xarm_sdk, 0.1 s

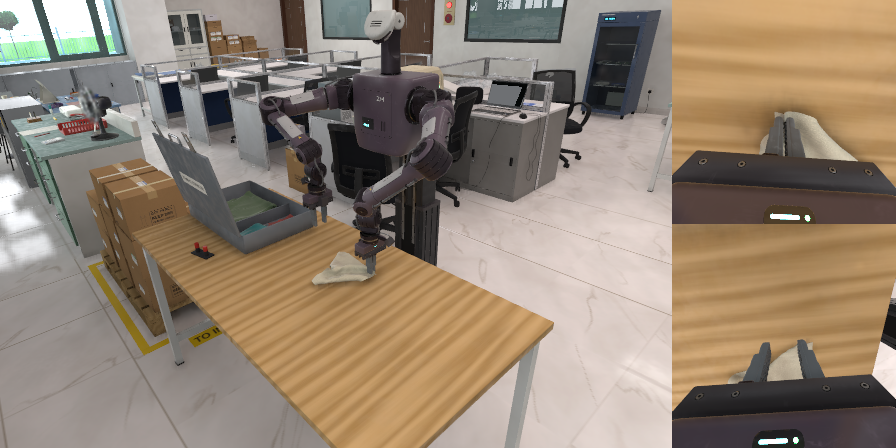R 345 -101 942, 0 0 -100, -100 0 0, 35. L 327 165 832, -1 0 -100, 100 1 -1, 3. Base. Camera 1232 1124 1674, -56 -70 -44, -77 64 -5
right.set_servo_cartesian([344.7, -100.6, 942.2, 179.8, 0.0, -89.8])
right.set_gripper_position(271)
left.set_servo_cartesian([326.5, 164.6, 831.9, -179.4, -0.2, 90.4])
left.set_gripper_position(19)
base.move(0.0, 0.0, 0.0)

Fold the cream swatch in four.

right.set_servo_cartesian([342.4, -96.7, 941.6, 179.7, 0.0, -87.8])
left.set_servo_cartesian([326.4, 164.9, 831.7, -179.4, -0.2, 90.4])
left.set_gripper_position(0)
base.move(0.0, -0.1, 0.0)
